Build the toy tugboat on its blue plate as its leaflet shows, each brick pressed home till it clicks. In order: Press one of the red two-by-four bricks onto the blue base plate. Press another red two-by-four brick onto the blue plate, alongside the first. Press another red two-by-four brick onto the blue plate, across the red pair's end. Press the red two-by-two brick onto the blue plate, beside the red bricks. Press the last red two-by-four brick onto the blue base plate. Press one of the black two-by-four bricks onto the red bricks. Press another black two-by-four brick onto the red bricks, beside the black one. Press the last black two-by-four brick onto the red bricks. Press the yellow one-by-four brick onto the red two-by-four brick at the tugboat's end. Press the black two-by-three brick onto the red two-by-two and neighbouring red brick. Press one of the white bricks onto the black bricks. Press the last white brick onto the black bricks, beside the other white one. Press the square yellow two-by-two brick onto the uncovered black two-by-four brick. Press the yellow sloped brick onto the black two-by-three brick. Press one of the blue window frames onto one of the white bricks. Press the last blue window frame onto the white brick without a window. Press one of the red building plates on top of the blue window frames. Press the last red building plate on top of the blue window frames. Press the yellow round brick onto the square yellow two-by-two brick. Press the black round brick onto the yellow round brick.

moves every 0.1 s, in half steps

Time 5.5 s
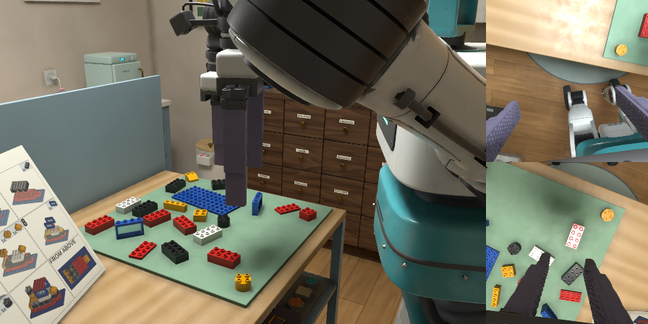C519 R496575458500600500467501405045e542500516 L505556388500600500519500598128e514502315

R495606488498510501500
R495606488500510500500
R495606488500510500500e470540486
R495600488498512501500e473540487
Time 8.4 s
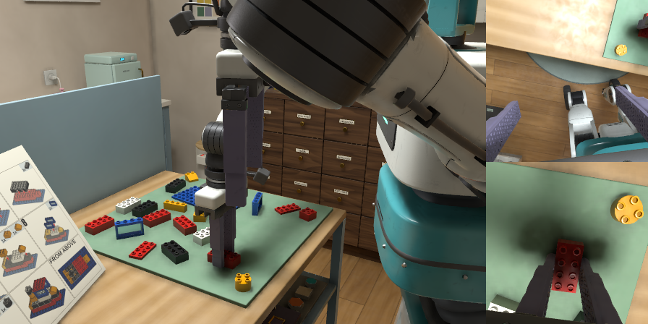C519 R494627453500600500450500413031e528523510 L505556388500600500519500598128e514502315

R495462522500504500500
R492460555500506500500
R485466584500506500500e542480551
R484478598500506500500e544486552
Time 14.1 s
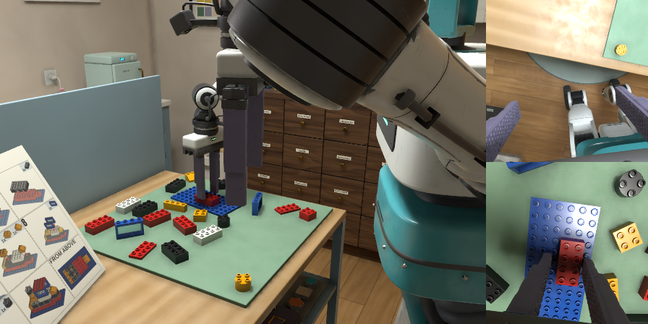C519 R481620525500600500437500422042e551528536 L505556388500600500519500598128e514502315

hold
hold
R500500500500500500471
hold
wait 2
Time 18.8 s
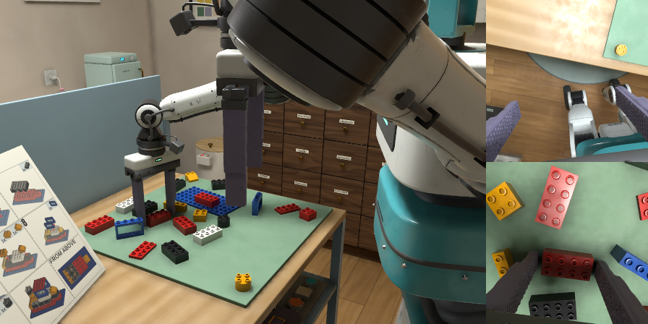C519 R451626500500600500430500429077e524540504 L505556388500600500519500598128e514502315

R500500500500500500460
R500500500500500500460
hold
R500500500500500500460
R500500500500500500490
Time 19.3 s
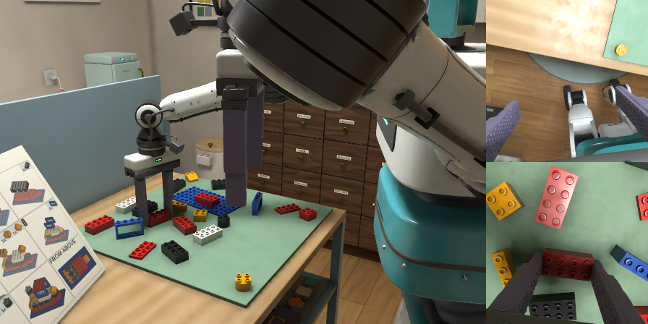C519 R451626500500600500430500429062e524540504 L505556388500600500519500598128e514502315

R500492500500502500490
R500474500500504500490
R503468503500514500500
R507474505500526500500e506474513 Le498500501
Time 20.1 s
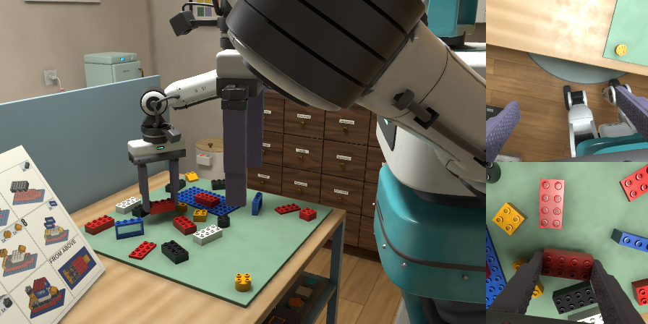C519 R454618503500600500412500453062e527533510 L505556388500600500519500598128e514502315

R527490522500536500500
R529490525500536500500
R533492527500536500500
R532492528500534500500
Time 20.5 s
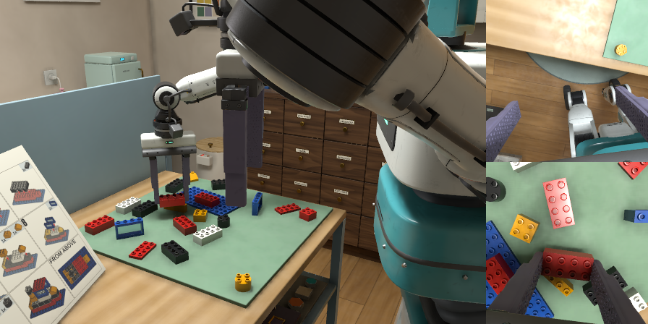C519 R460616508500600500402500479062e532529519 L505556388500600500519500598128e514502315

R532494528499534498500
R533496527499536498500
R533498527500536500500e529480528
R531496526500536500500
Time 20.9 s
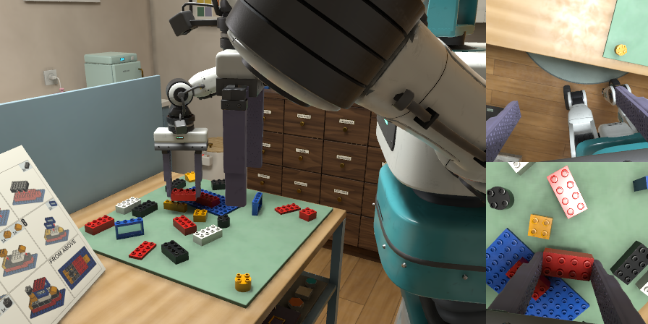C519 R468615514500600500400500506062e539525525 L505556388500600500519500598128e514502315

R529498525499536498500
R527500522499534498500
R524502519502534499500
R520502517502536499500e521508519
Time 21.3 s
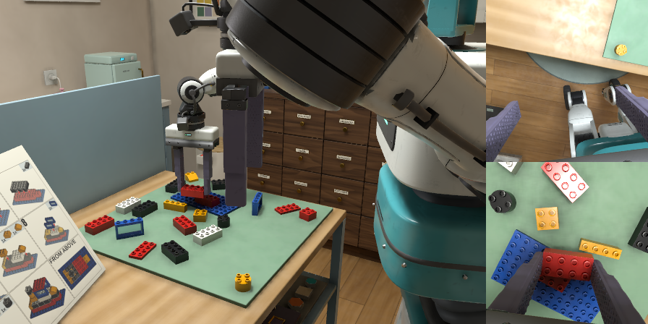C519 R474615519500600500405500532062e544524530 L505556388500600500519500598128e514502315

R515502514500536500500
R511506509500536500500
R505504503500526500500
R500502500500512500500
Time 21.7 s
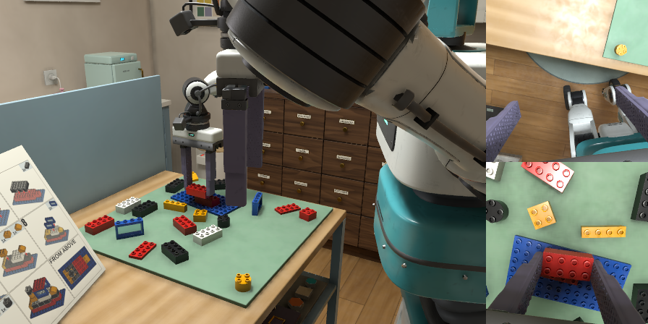C519 R476616521500600500416500555062e546525532 L505556388500600500519500598128e514502315

hold
R500500500
hold
B500500495
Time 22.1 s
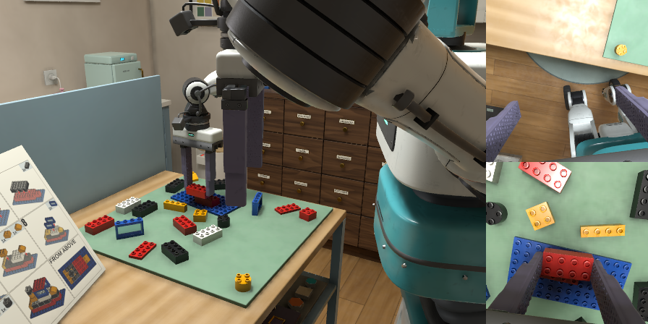C519 R476616521500600500417500556062e546525532 L505556388500600500519500598128e514502315

B500500483
B500500470
R503502503 L500500503 B500500467
B500500477
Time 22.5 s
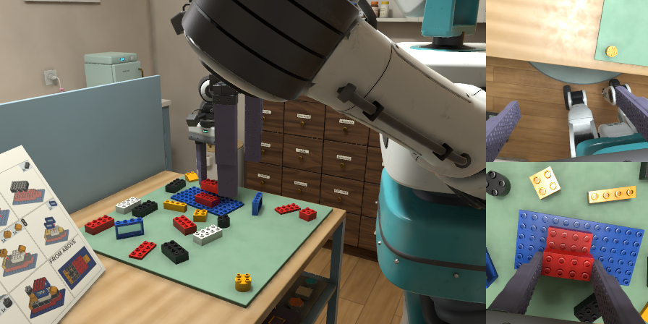C519 R486616531500600500422500562062e556525536 L503556396500600500527500596128e507502321

hold
R497498497
R497498497 L500500497
hold
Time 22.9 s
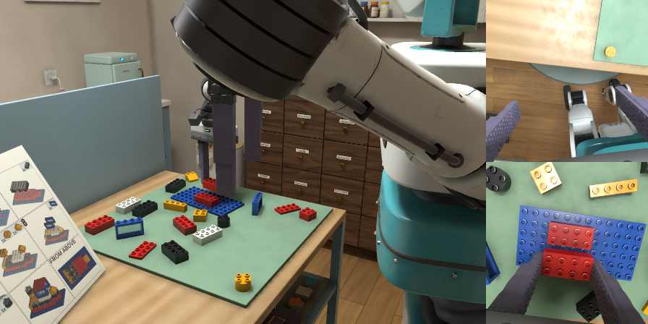C519 R486616531500600500422500563062e557525536 L503556396500600500527500596128e506502322

hold
R500518500
R499536501500502500500
R499534501
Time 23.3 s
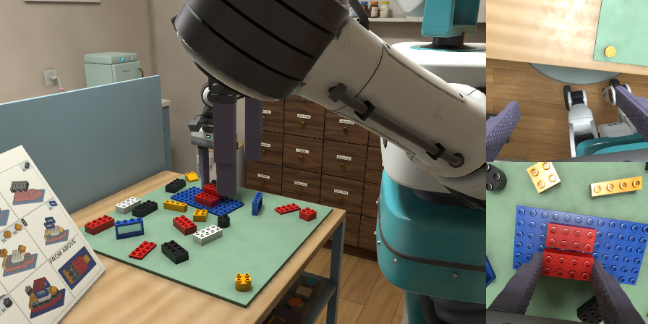C519 R486621531500600500423501563062e556527536 L503556396500600500527500596128e506502322

R499522499
R500514497
R499512499
R500512500
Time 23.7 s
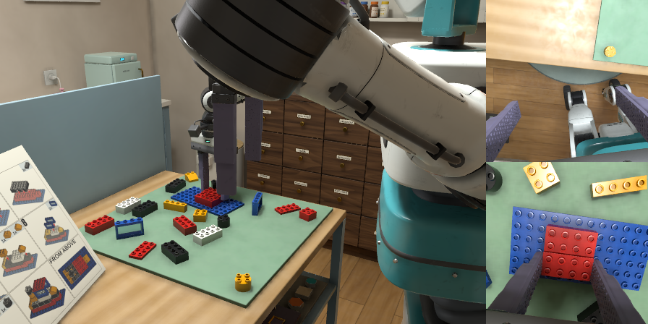C519 R486623531500600500423500563062e556529535 L503556396500600500527500596128e506502322

R500518500
R500526500
R500530500
R500526500
R500526500
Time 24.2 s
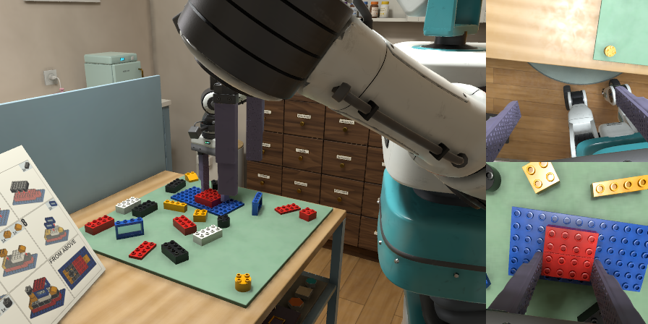C519 R486624531500600500423500563062e555529535 L504556396500600500527500596128e506502322

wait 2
R500514500
R500504500500500500512
R500502500
hold
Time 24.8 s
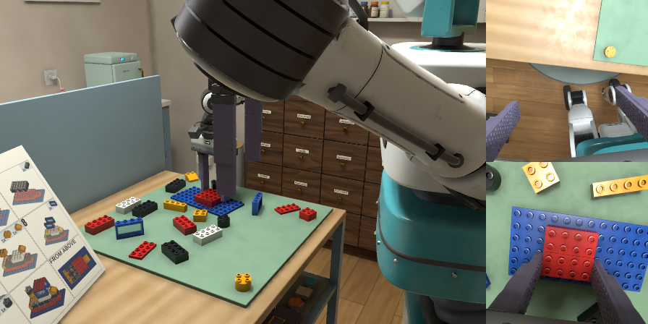C519 R486624531500600500423500563062e556529536 L503556396500600500527500596128e506502322

hold
hold
hold
R500496500
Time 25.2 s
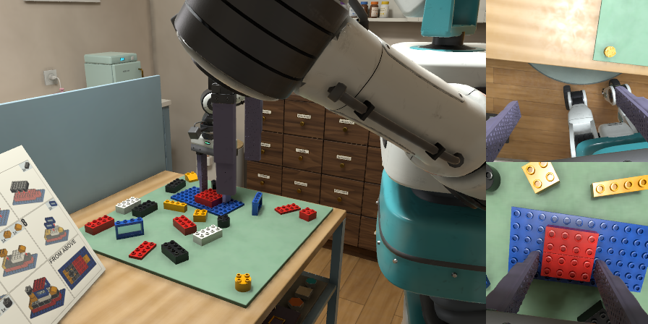C519 R486624531500600500423500563074e555529535 L503556396500600500527500596128e506502322

R500478500
R497460494500502500500
R487460468500510500500
R474470435500518500503
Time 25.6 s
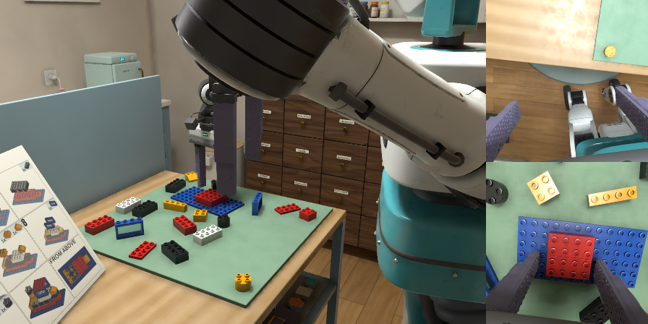C519 R484617526500600500426500567074e556526535 L503556396500600500527500596128e506502322

R466482417500518500500e459480465
R463490411500516500500
R462496410500514500500
R462498410500512500500
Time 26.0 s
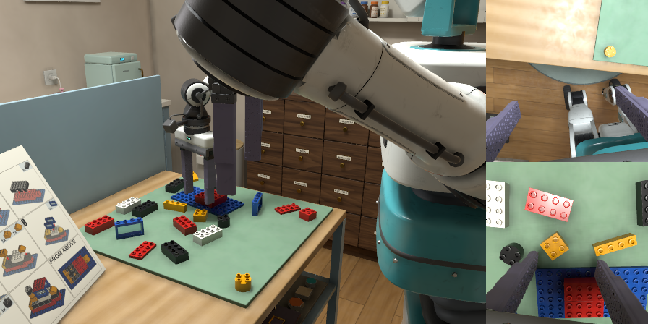C519 R476615507500600500434500576077e546523526 L503556396500600500527500596128e506502322

R466502417499512499500
R469506425500514500500
R477510444499514501500
R485512463499512501500
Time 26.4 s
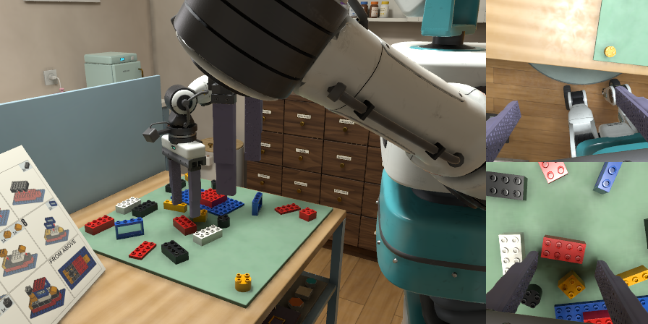C519 R470616493500600500442500582077e537525517 L503556396500600500527500596128e506502322

R493508482
R497502494500502500500
hold
hold
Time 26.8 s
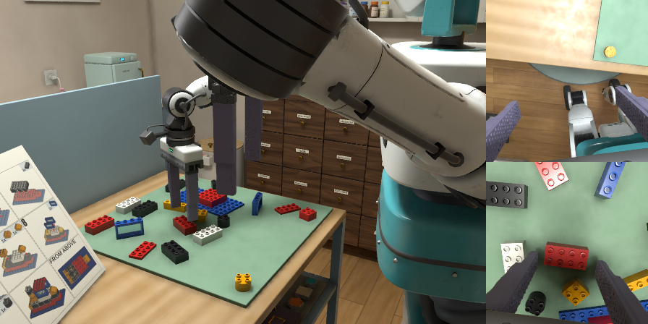C519 R469617491500600500444500583077e536525515 L503556396500600500527500596128e506502322

R500514500
R500528497
R501536499
R500534500
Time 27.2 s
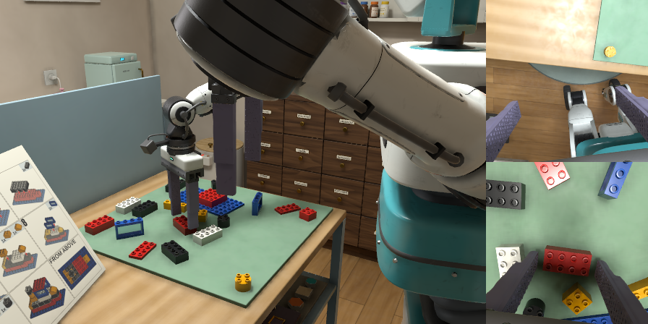C519 R469623491501600500444500583077e535528515 L503556396500600500527500596128e506502322

R500524500
R500514500
hold
R500502500
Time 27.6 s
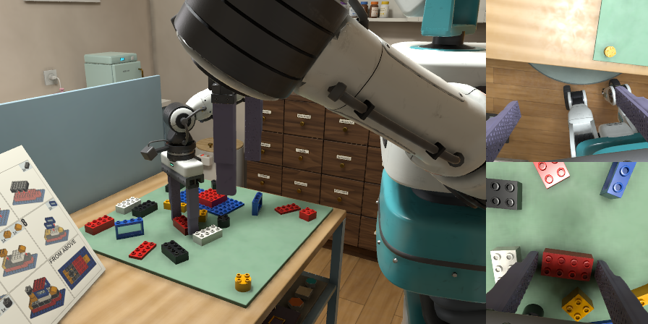C519 R469626491500600500444500583077e535530514 L503556396500600500527500596128e506502322

R500500500501500501460
R500500500501500501460
R499500501500500500460
hold
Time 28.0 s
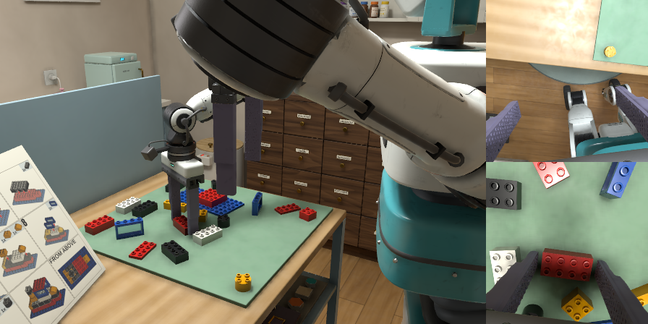C519 R469626491500600500444500583067e535530514 L503556396500600500527500596128e506502322

R500500500
R501500499500500500490
R500496500500500500490
R500482503500510500490
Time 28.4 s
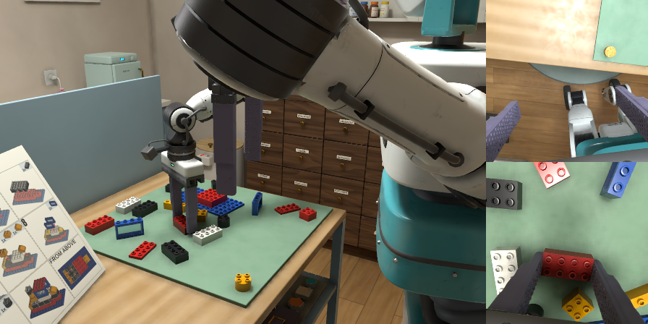C519 R469625491500600500445500583062e535530514 L503556396500600500527500596128e506502322

R500468506500520500500
R502466516500528500500
R503468525500532500500
R505472532500534500500e514478514
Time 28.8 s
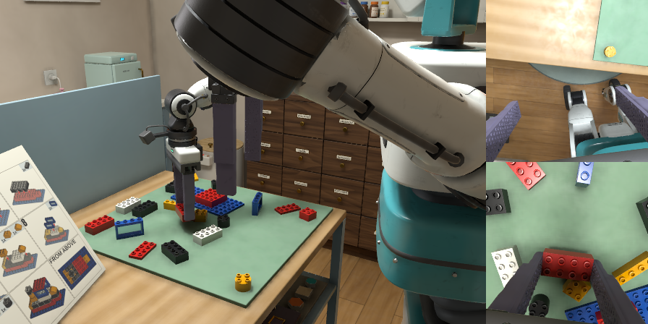C519 R470618495500600500464500593062e537526517 L503556396500600500527500596128e506502322

R505476541500534500500e514480514
R503482548500534500500
R505486555500534500500
R506490559500534500500
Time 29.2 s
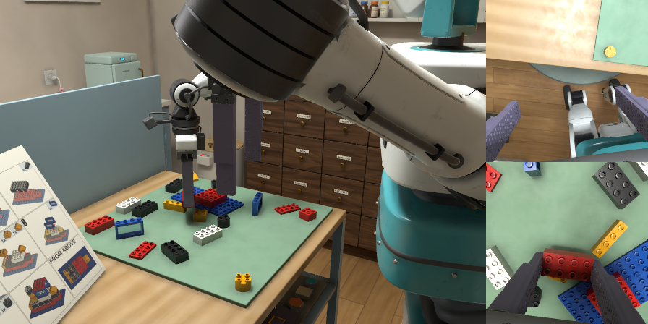C519 R471614506500600500490500599062e540523520 L503556396500600500527500596128e506502322

R506492562500536500500
R505496564500536500500
R505500564500534500500
R505502561501534499500
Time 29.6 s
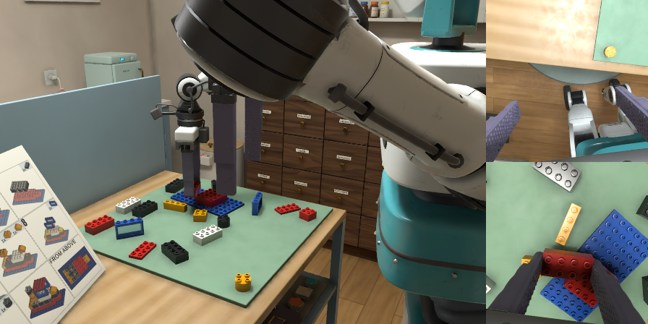C519 R472613520500600500516500599062e544524524 L503556396500600500527500596128e506502322

R506504559501534499500
R506506554500534500500e509518514
R505506549501534501500
R502508544501534501500
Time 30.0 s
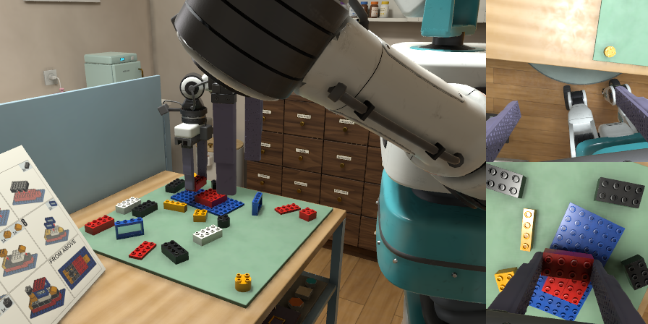C519 R473614531500600500541500591062e546527527 L503556396500600500527500596128e506502322

R500510534500534500500
R502510524500534500500
R502510516500532500500
R502506507500520500500
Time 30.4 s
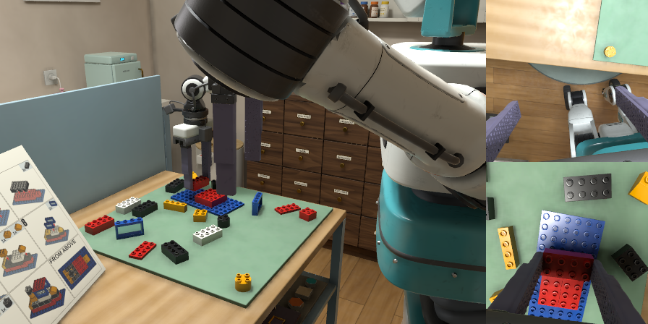C519 R474617536500600500562500578062e546529527 L503556396500600500527500596128e506502322

hold
hold
hold
R499516499
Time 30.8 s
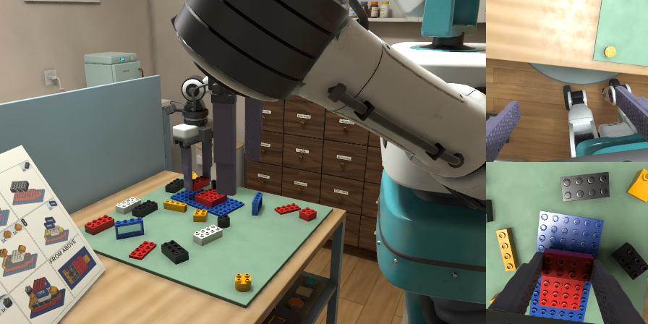C519 R474617536500600500563500578062e546529527 L503556396500600500527500596128e506502322

R499530499500502500500
R500530497
R503520497
R501514499
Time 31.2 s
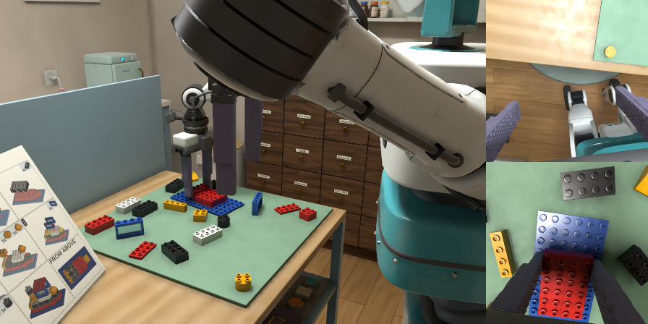C519 R474623535500600500564500577062e545532527 L503556396500600500527500596128e506502322

R501512501
R500514500
R500518500
R500524500
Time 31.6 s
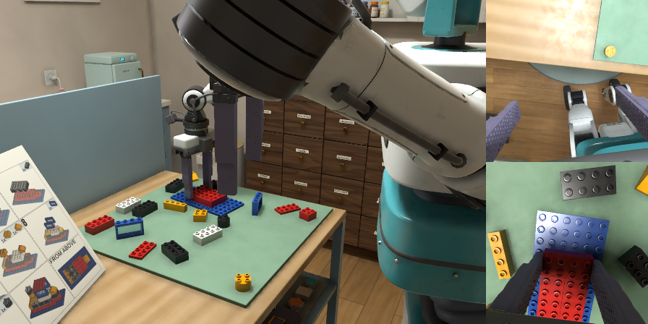C519 R474623535500600500563500577062e544533526 L504556396500600500527500596128e506502322

R500530500500500500500
hold
hold
hold
R500514500
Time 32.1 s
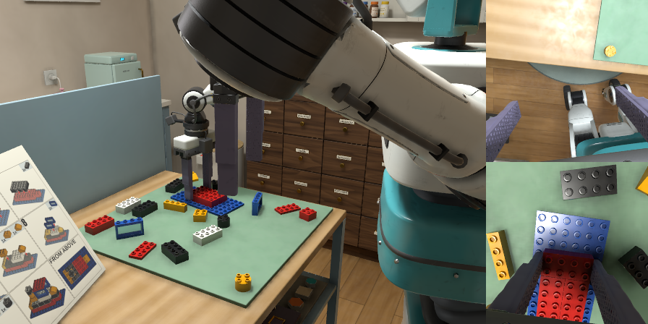C519 R474624535500600500563500577062e544533526 L504556396500600500527500596128e506502322

R500504500500500500512
R500502500
R500500500
hold
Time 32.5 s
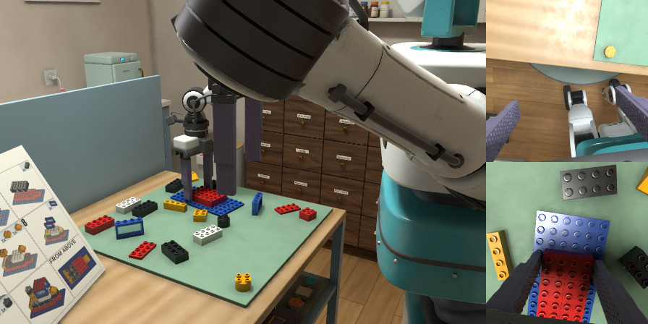C519 R474624535500600500563500577074e545533527 L503556396500600500527500596128e506502322

hold
hold
R500496500
R500478500
R507458498
